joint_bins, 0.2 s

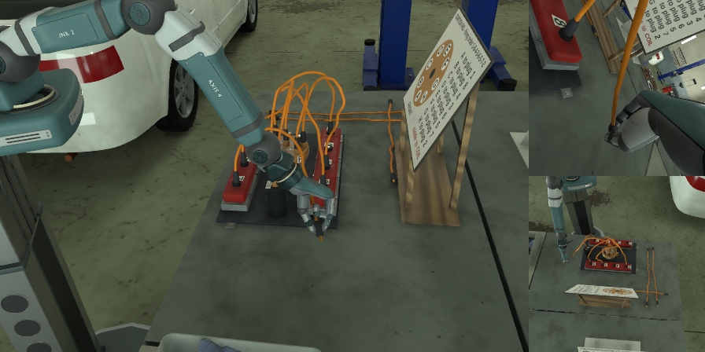R joints 23 69 84 -11 -28, 648 -253 950, -4 -28 -96, 100 -2 -4, 2, tips 15 35 124, 16 60 125, 7 45 63. Torso joints 887. Base. Camera 389 -1073 1660, 14 83 -55, 97 -22 -7

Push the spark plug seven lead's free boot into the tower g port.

126 108 168 99 156 0 128 128 128 128 128 128 128 128 128 128 128 128 128
